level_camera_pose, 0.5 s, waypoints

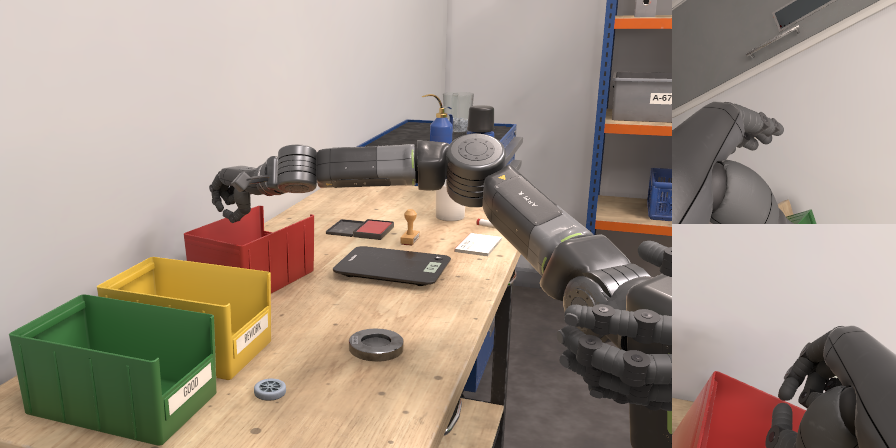R -225 386 1332, -41 85 32, -61 -52 60, 0, tips 17 36 107, 19 54 108, 6 43 75, -10 40 66, -22 39 59. L 197 193 469, -73 -13 67, 68 -17 71, 96, tips 15 12 123, 21 -106 124, 4 -106 125, -13 -107 122, -28 -104 102. Camera 545, 0 29 96, 100 1 0
R444596583459585532439448560000t500500500i500500500m500500500r500500500l500500500 L549548367427487567568483571096t500500500i500500500m500500500r500500500l500500500

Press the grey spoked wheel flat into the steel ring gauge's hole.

R455589547456587523456457579039t497473510i495531509
